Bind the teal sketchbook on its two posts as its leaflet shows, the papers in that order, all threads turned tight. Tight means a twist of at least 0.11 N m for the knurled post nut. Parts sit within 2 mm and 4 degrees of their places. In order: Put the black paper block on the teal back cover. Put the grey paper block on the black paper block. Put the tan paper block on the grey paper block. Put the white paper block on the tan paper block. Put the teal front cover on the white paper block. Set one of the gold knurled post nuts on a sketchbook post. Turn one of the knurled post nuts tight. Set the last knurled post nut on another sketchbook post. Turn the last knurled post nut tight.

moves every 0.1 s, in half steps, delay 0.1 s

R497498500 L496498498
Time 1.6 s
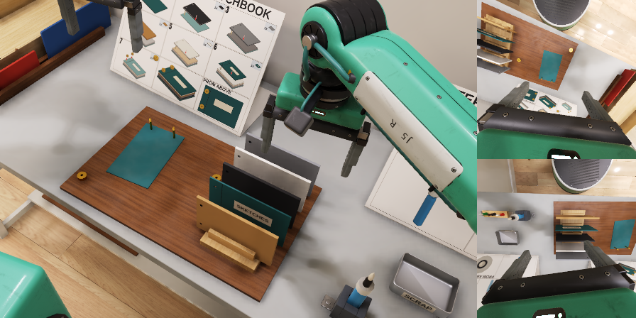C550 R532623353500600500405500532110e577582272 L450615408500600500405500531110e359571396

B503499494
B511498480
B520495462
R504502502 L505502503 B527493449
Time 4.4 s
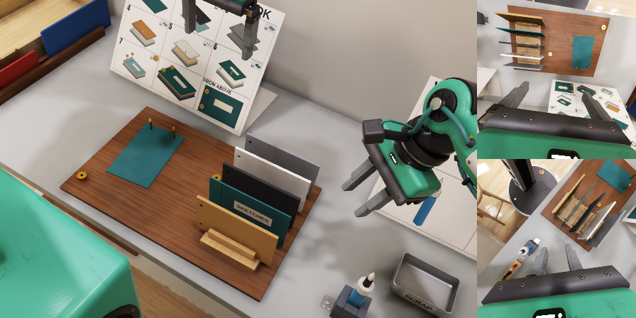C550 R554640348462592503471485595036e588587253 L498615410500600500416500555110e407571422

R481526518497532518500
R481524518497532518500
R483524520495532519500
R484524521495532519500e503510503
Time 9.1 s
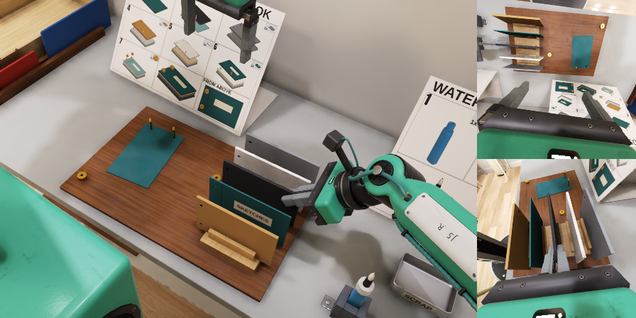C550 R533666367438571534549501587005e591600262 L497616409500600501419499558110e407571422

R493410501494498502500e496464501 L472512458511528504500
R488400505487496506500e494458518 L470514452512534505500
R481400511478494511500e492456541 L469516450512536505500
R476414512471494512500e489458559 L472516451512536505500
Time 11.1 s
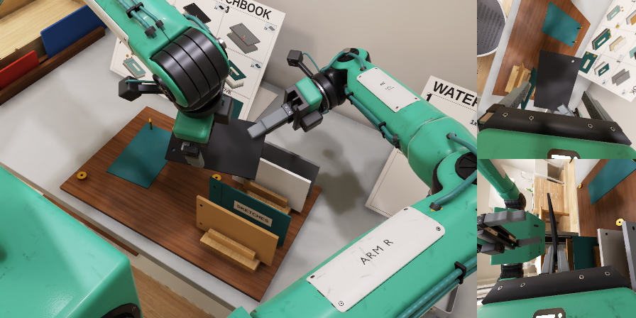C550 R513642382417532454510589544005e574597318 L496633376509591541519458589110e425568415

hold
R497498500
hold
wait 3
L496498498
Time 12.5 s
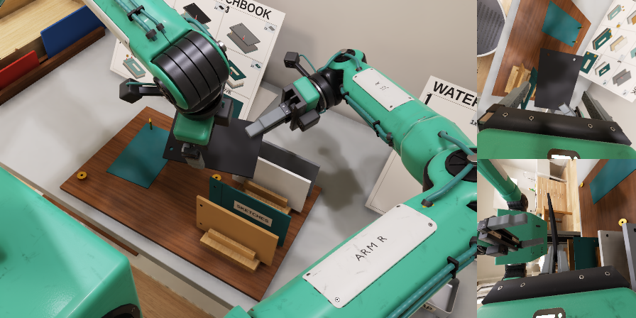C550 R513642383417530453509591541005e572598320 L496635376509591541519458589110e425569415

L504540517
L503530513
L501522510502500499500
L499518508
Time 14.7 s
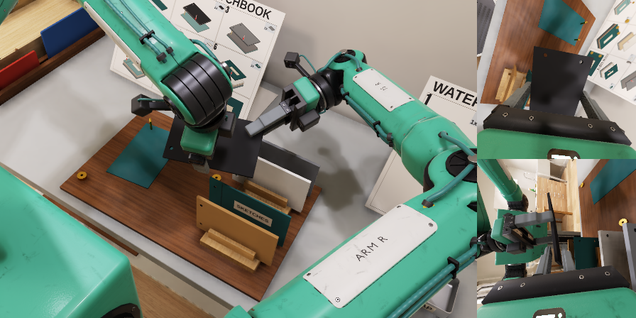C550 R513642383417530453509591541030e572598320 L498646382509591542520458588100e425576418

R503496503
R511494507
R527490514 L492498499
R548484523503500497500 L480498501
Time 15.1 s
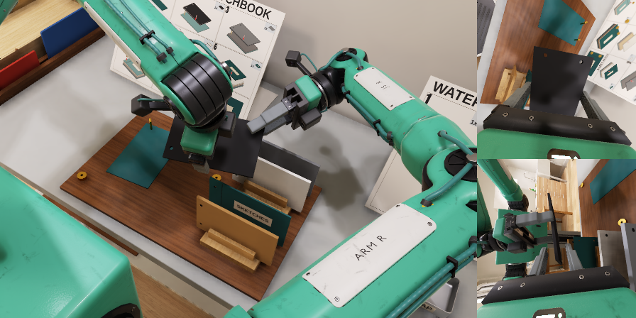C550 R514642384417530453509591541036e572598320 L498646382509591542520458588100e425576418

R558486519513502494500e494492505 L467502507500506500500e468500514
R555494506526506491500e510482481 L453508519497514503500e447502521
R549502493532508489500 L448514525495526507500
R545506488535508486500 L455520527495538510500
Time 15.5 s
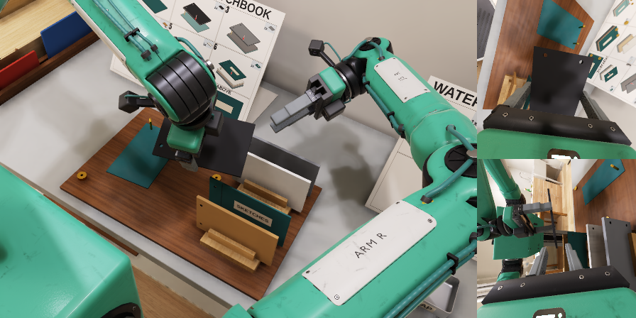C550 R525640387417537458513586550036e573596319 L492647384510591540524458588100e419576421

R543506490535508486500 L462528532495546512500
R545506491535510486500 L463530534493548514500
R545508491535510486500 L462530535493550514500
R542508491535508486500 L460530533493550514500
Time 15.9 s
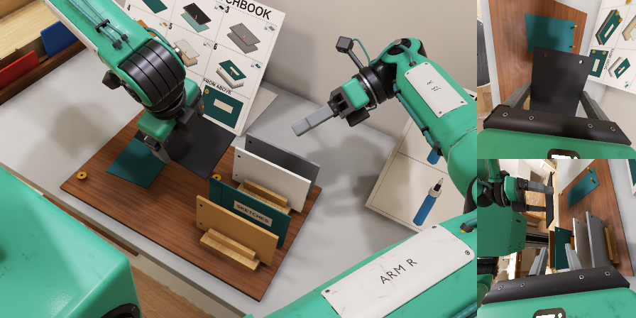C550 R535642385420554475525569568036e579593307 L483653390514594532554465577100e403581427

R539512491535508486500e522492445 L460530533493552514500e427526512
R539516491535508486500 L462530535493552514500e431524508
R535520492534508487500 L462530532495550512500e439524505
R533524493534510487500 L462532532493550514500e443526504
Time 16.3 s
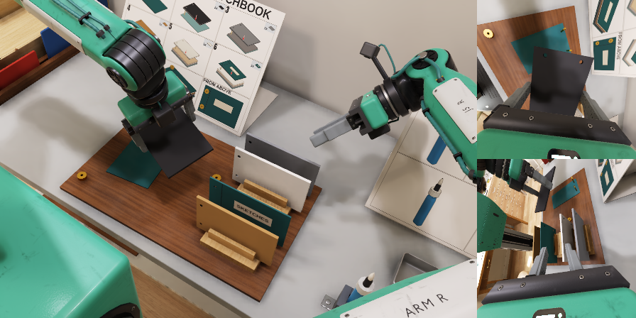C550 R544644384425566495535546582036e584591294 L475660398515596522582476552100e387587430

R530528493535510486500 L464532528493550514500e450526503
R530532493535508486500 L465534524493552514500e457522502
R523534493532508489500 L470534520495552512500
R519534495528508490500 L471536519493550514500
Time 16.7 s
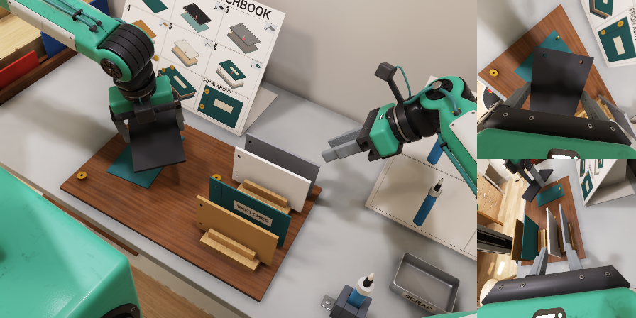C550 R551651383432571518544520588036e588594280 L467667404512599512597486518100e376592430

R515526496524506491500 L474536516493550514500
R510516497516504494500 L478536511493548511500
R503508497507502496500 L480532507493542511500
L484526506495534510500
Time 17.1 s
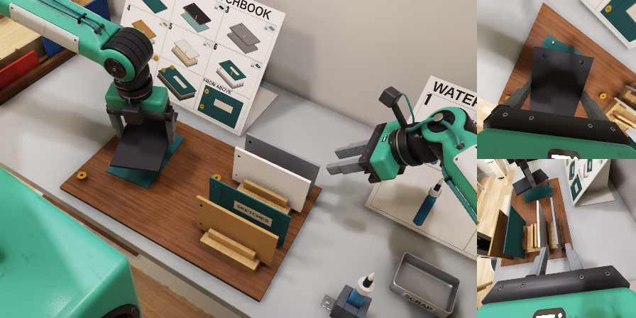C550 R555657382437570533548502588036e590598272 L462676408505600503598495482100e373597430

L490520503498526507500e510504502
R500498500 L493512501498518504500e508498501
L497504500e506500500
R499498498 L497500500500504500500
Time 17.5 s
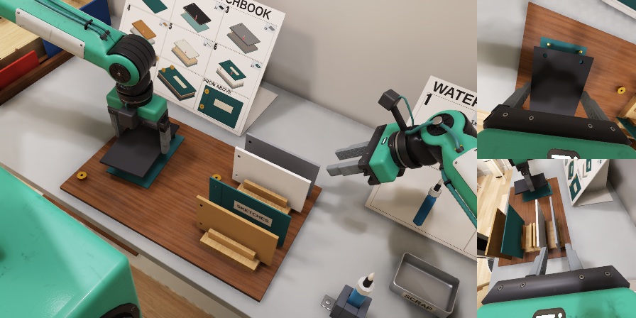C550 R555657382438571534549501587036e590599271 L460680409500600500593500462100e373598431

hold
L499498498500500500500
L499498498
hold
hold
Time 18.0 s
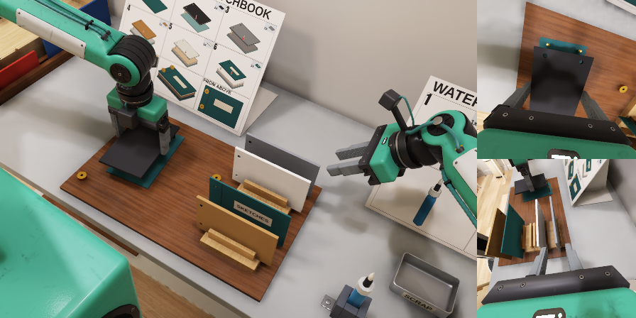C550 R555657382438571534549501587036e590599271 L459681409500600499592500461100e374598431

R500498497
hold
hold
hold
R491504502 L501500507
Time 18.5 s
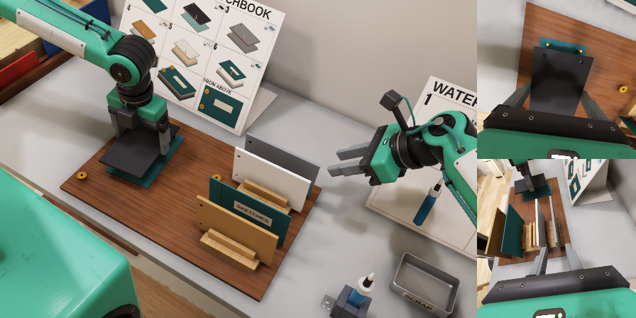C550 R556657382438571534549501587036e590599271 L459681409500600500592500461100e373598431

R484512506 L504502515
R473524512 L507506518
R464536517 L506506516502500499500
R459542519e497512537 L502506509
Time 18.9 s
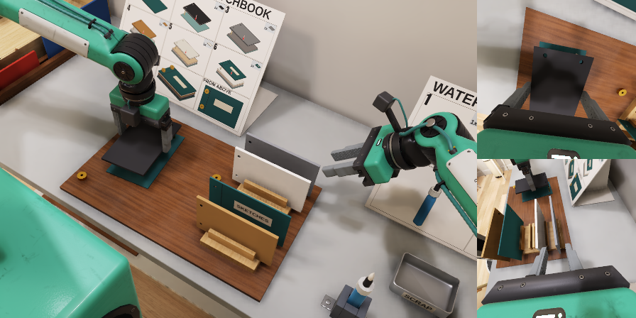C550 R553660383438571534549501587036e590600273 L460682411500600499592500461100e374599431

R461538519e495508538 L500508503
R472528513 L499508498
R482518507 L499508498
R491506502 L499506498
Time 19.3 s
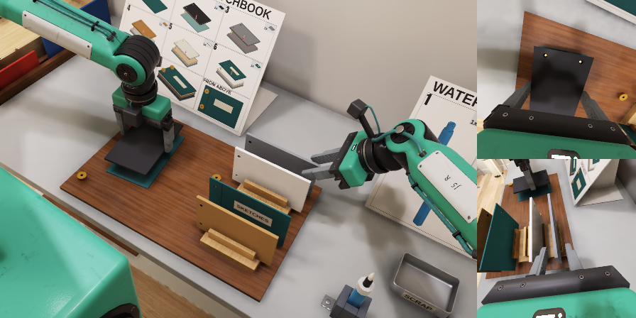C550 R545668387438571534548501587036e589602279 L461684413500600500592500461100e374600431

L499506498
hold
hold
hold
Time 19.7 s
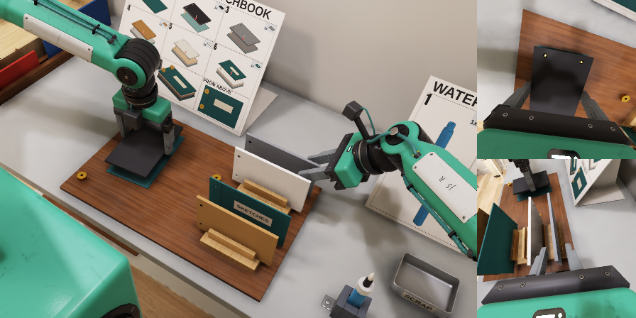C550 R544669388438571534549501587036e589602280 L461685413500600500592500461100e375600431

hold
hold
L500498497
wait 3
R497498500502500499464 L499500498
L499502498
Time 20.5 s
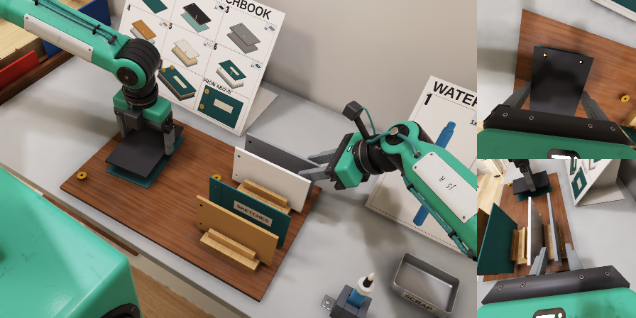C550 R545669388438571534549501587036e589602280 L461685413500600500592500461100e375600431

L500508500
L500512500
L499518498
L497526500
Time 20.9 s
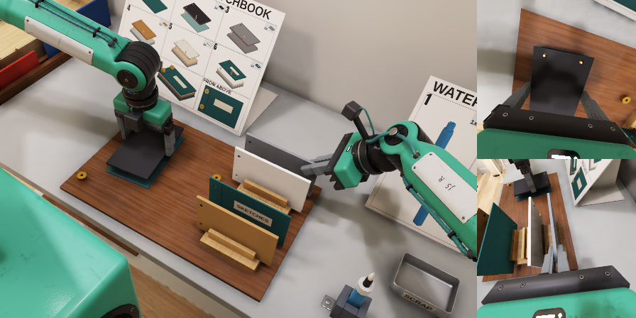C550 R544669388438571534549500587005e589602280 L461687413501600501592499461100e375601431

L497526500
L497522497
R499498498
hold
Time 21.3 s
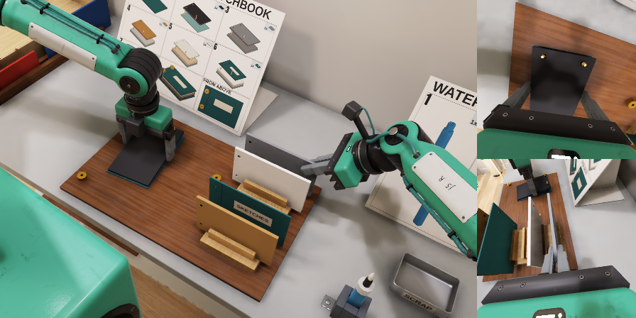C550 R544669388438571534549500587005e589602280 L461691413500600499592500461100e376604431

hold
L497502500503500500510
hold
hold
hold
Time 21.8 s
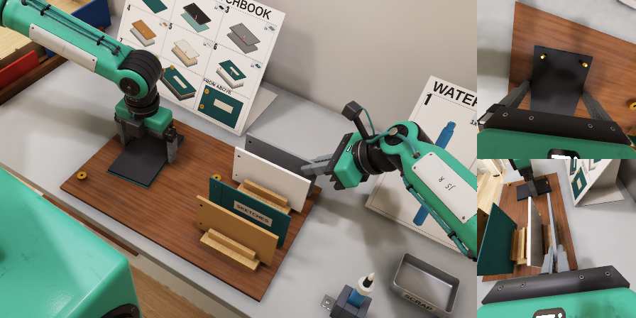C550 R544669388438571534549500587005e589602280 L461692413500600500592500461110e376604432

hold
R499488498 L499486498
R499474498 L499472498500496500500
R499450498 L500446497500490497500e492470496
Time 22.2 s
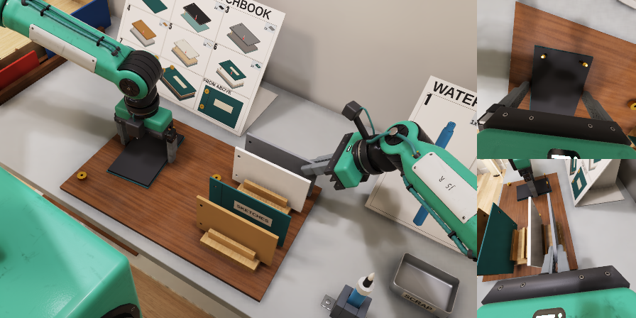C550 R544669388438571534549500587005e589602280 L461691413500600500592500461110e376604431

R496430498498500501500 L502426493503482495500
R492410496493498504500 L509416482504470492500
R486398496487496506500e492456515 L515418474505460490500
R476402497479494510500e486450530 L518422472507452489500
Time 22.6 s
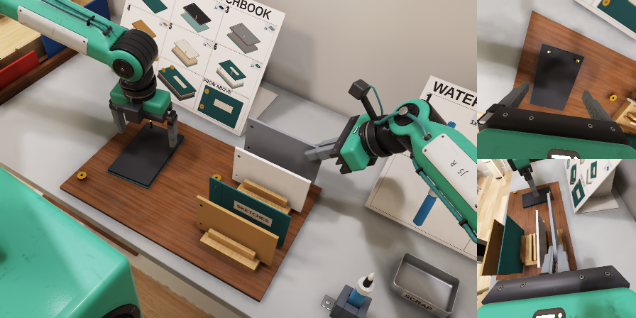C550 R544655388438571532548503588005e589596278 L462677411504600502597497474110e373597430

R468414496471492512500 L518424469507450486500
R464438494466492513500 L519424466507448486500
R464462494466492513500 L520424468507448486500
R462484493468492514500 L520424468507450486500e524452491
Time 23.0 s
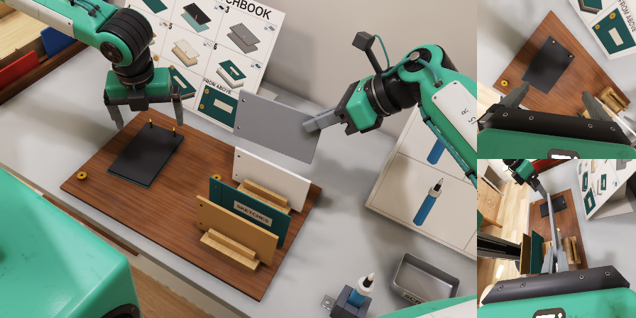C550 R538638387431571515543524587005e586587286 L466661405511599510599488510110e375588429

R462496493468492514500 L519422466507450486500e527446488
R461506491466492513500 L519422466507448486500e532446486
R462510493466492513500 L519424466507448486500e536446483
R462512493466492513500 L521428466505448488500e541446481
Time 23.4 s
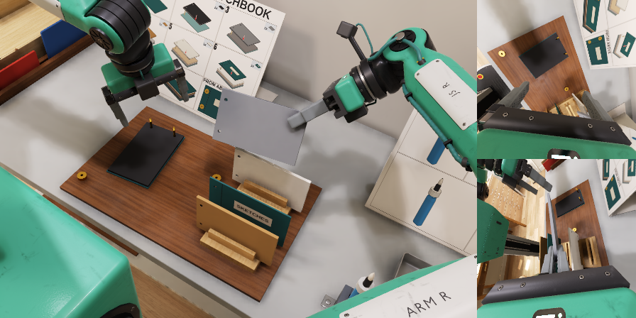C550 R530636386424565493534548581005e582587297 L471644398515597520586477545110e380577427

R464510491465490514500 L527434464507448486500e552444477
R464510491466492513500 L533448459507448486500e565446474
R464510491466492513500 L542462454507450486500
R462510493466492513500 L554482449505452488500
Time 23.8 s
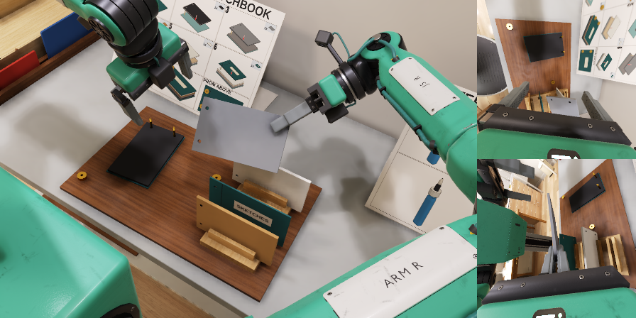C550 R523639384420553473524570567005e578590307 L477631391515594530561467573110e391565421

R464510494468492514500 L563502447505454488500
R468508496471492512500e476524543 L563516447507460489500
R475506495476494509500 L555522454505468490500
R481502495482496507500 L538518468503478495500
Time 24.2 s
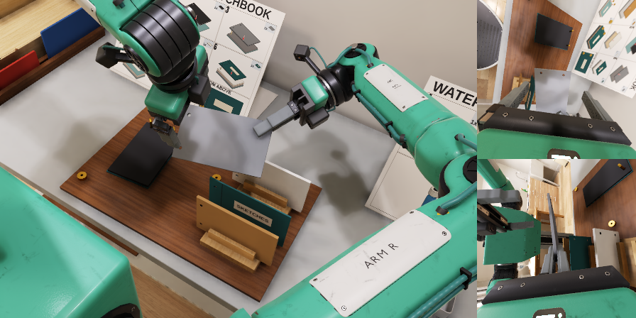C550 R516641383417537457513586549005e574596317 L490630380511592539530460586110e413558414

R486502496488498505500 L523512481502488496500
R492500499 L508504491
hold
hold
